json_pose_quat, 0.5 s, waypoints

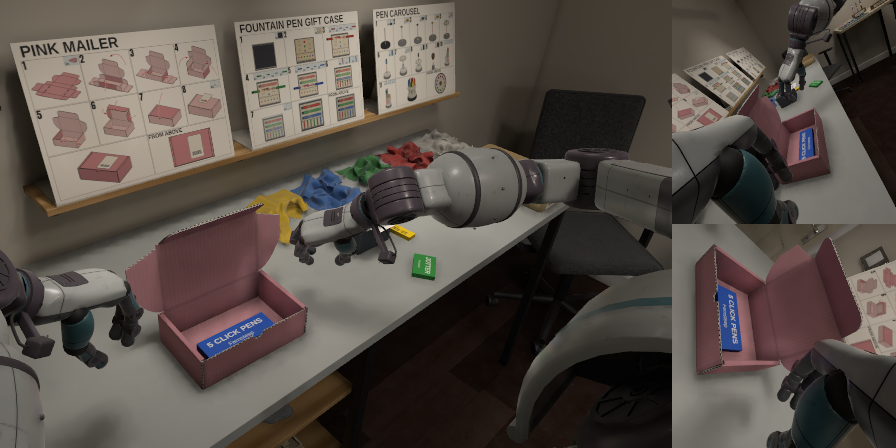R 700 -145 131, 29 -38 -88, 79 61 -1, 40, tips 22 27 153, 30 88 155, 6 88 155. L 691 304 180, 6 -16 -98, -29 94 -18, 24, tips 21 -36 153, 30 -80 154, 6 -81 154. Base. Camera 109 525 763, 55 -65 -52, -72 -69 10
{"right": {"position": [0.700, -0.145, 0.131], "rotation": [0.220, 0.424, 0.871, -0.114], "gripper": 0.040, "thumb": [0.022, 0.027, 0.153], "index": [0.030, 0.088, 0.155], "middle": [0.006, 0.088, 0.155]}, "left": {"position": [0.691, 0.304, 0.180], "rotation": [0.018, -0.148, 0.985, -0.086], "gripper": 0.024, "thumb": [0.021, -0.036, 0.153], "index": [0.030, -0.080, 0.154], "middle": [0.006, -0.081, 0.154]}, "base": [0.000, 0.000, 0.000]}

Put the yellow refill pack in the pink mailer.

{"right": {"position": [0.691, -0.333, 0.133], "rotation": [0.233, 0.199, 0.950, -0.055], "gripper": 0.039, "thumb": [0.022, 0.028, 0.153], "middle": [0.006, 0.087, 0.154]}, "left": {"middle": [0.006, -0.081, 0.155]}}
